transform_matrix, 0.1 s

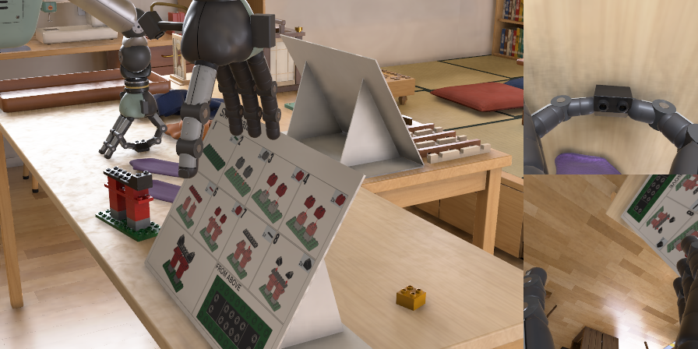R 202 -503 1115, 1 -1 -100, 82 58 1, 126, tips 0 -75 145, 23 74 147, 0 74 147, -23 74 147. L 502 551 786, 0 0 -100, 100 -2 0, 26, tips 0 24 128, 23 -92 138, 0 -20 129, -23 -93 137. Base. Camera -142 -1180 1336, 47 82 -32, 87 -50 -1
right matrix: -0.577 0.817 0.010 0.202 0.817 0.577 -0.006 -0.503 -0.011 0.005 -1.000 1.115; gripper: 0.126; thumb: 0.000 -0.075 0.145; index: 0.023 0.074 0.147; middle: 0.000 0.074 0.147; ring: -0.023 0.074 0.147
left matrix: 0.022 1.000 0.003 0.502 1.000 -0.022 0.001 0.551 0.001 0.003 -1.000 0.786; gripper: 0.026; thumb: 0.000 0.024 0.128; index: 0.023 -0.092 0.138; middle: 0.000 -0.020 0.129; ring: -0.023 -0.093 0.137
base: 0.000 0.000 0.000

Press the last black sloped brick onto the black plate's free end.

right matrix: -0.577 0.817 0.010 0.202 0.817 0.577 -0.005 -0.503 -0.010 0.005 -1.000 1.115
left matrix: 0.023 1.000 0.009 0.503 1.000 -0.023 -0.001 0.551 -0.001 0.009 -1.000 0.785; gripper: 0.011; thumb: 0.000 0.012 0.123; index: 0.023 -0.090 0.140; middle: 0.000 -0.002 0.120; ring: -0.023 -0.089 0.140
